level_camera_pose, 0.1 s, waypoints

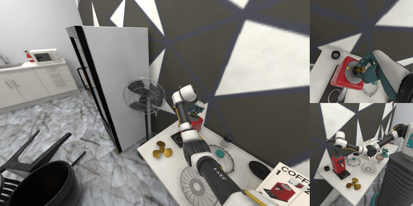R 280 477 569, 0 100 1, 93 0 36, 12, tips 11 34 123, 25 60 125, 7 62 126, -10 43 56, -22 42 51. Base. Camera 725, 0 57 82, 100 0 0
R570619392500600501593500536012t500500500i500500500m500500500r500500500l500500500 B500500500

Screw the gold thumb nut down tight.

R571619392500600500598500522000t516526489i496486495m498483491
